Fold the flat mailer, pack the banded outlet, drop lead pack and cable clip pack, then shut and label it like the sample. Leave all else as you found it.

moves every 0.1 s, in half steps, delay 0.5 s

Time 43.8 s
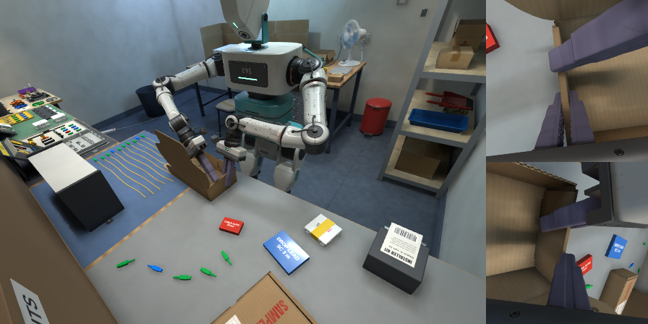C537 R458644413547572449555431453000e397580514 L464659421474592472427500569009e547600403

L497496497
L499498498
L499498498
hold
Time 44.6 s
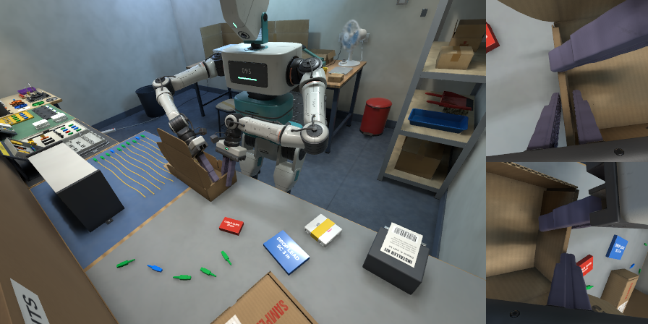C537 R458645413547572450555431453000e397580514 L465658421475593473427500569020e547599402

L499504496
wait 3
R497508503
R497488503 L499502498500500500514
R490476513
R480472529501502502500 L500498503
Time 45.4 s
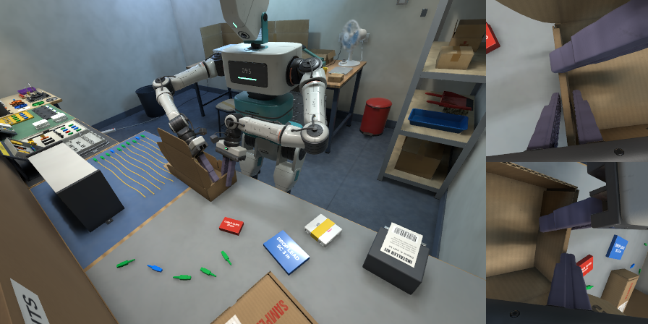C537 R458645413547572450555431453000e397580514 L465658421475593473428500569020e547599402

R474474544503504497500 L503486503
R470476552508510494500 L504474505
R472480558514520486500e478480559 L508462507
R476486563519528479500e481480562 L508454509503498500500
R479492566522532477500 L508450509514484501500
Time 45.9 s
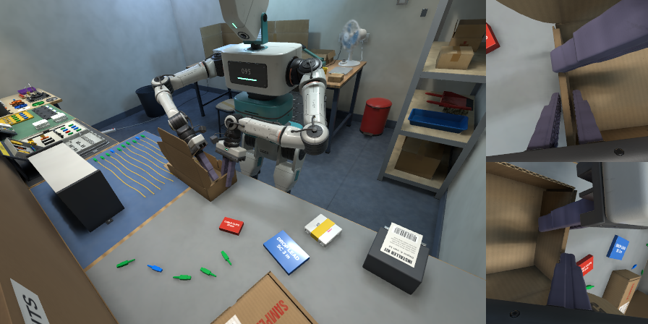C537 R457643414546574451556433452000e396577514 L465658421475593473427500569020e547599402

R482496566522532477540 L506452513528468500500
R482498566522532477540 L505460522544452500500
R482498566522532477540 L501466533554442503500
R483498568522532477540 L494476541558436502500
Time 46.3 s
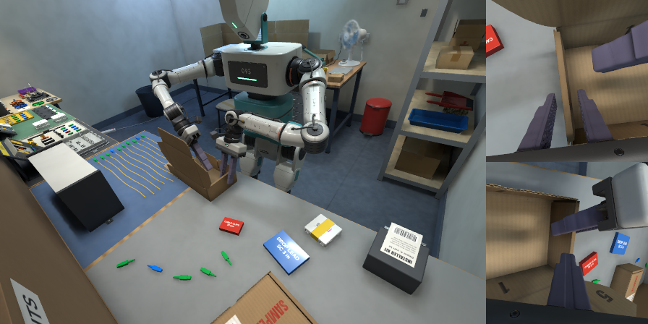C537 R451637425546574451548433443000e391573526 L465653422474593473428500569034e547597401

R483498568524532478540 L491486546558436502500
R482498566524532478540 L489494550558436502500e520532509
R483498565521532478540e507492569 L488500548558436502500
R484498567521532478540 L484510547558436502500
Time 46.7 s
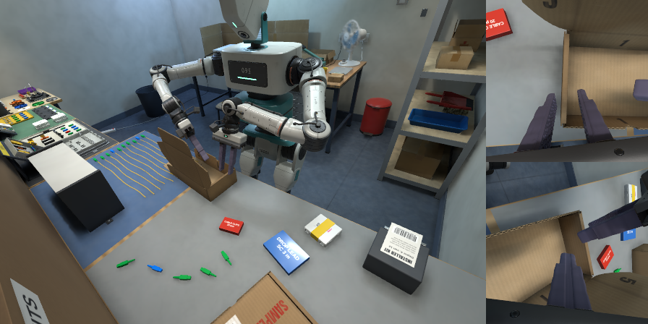C537 R446636439547574452520438424000e388571540 L467643425478597487414487550034e547595401

R483500568522530477540 L483518542558436502500
R484506567522530477530 L480528536558436502500
R487510567522532477500 L477536529554440503500
R489516566522532477500 L474538526535462502500
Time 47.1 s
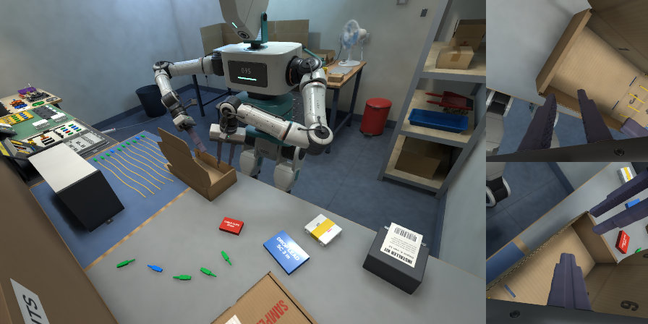C537 R442635454547574453490451413000e388570556 L465639435475595519403475495034e550601403

R489520566524532478500 L476538524514484502500
R489524566524532478500 L473538524
R492526563519530479500 L475538523
R492534558513518487500 L478532520
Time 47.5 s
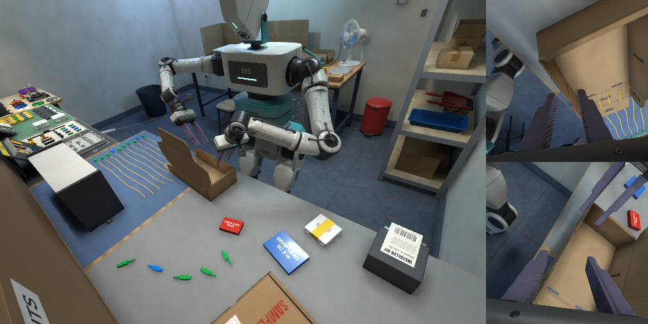C537 R439635469548574453462469413062e392570573 L461642444459581542419489442034e560612408

R492544548 L483526517498500501466
R496556524 L489514509
R497560500 L497506503
R492548483
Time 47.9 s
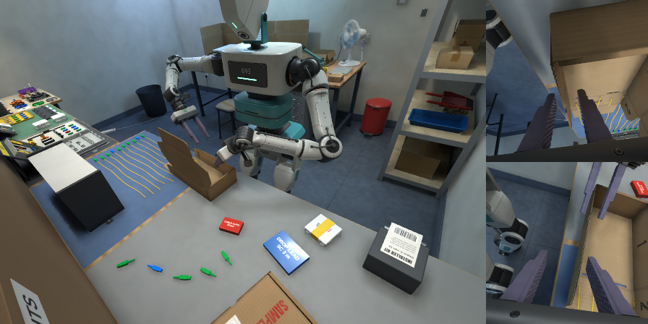C537 R436639483549573453437492423062e398570587 L456650450450573546431499427034e562620414

R484530474
R472514459498500501500
R462506443497500503500 L502500499
R470504437e471504441
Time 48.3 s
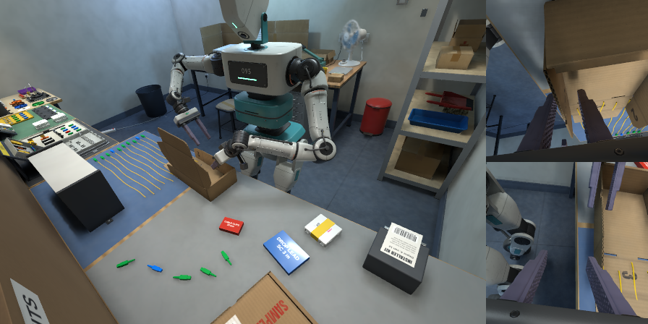C537 R435648493549573453431500428062e403571594 L452656453449573546431498428034e559623417

R481504438e474500442
R501498440
R520494445
R536494455
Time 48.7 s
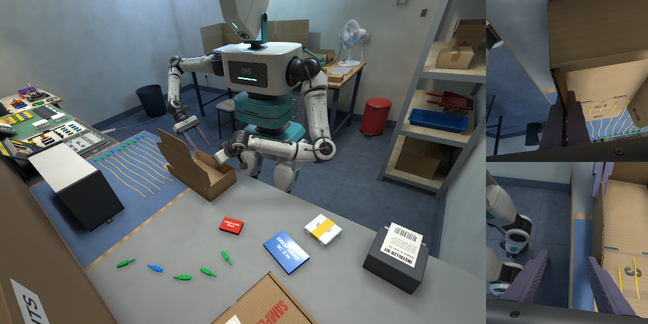C537 R431656487550573453431500427062e398573586 L452656453449573546431498428002e559623417

R545498466
R548500474
R545500476498500501460
R529500485498500501460
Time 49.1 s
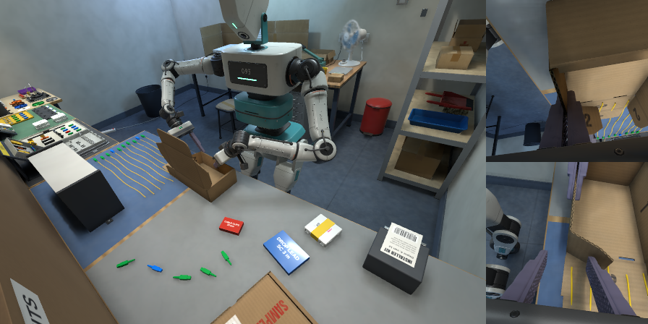C537 R428656474549573453431499427062e392574573 L452656453449573545432498427002e560623417

R509500495500500500460
R501500502502500499460
R500500503500500500472
hold
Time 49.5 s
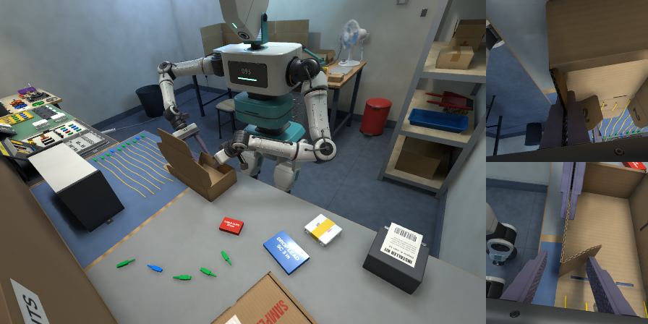C537 R436656466549573452431499427062e390574564 L452656453449573546431498427002e560623417

hold
hold
R501500502502498499540
R501500502502498499540
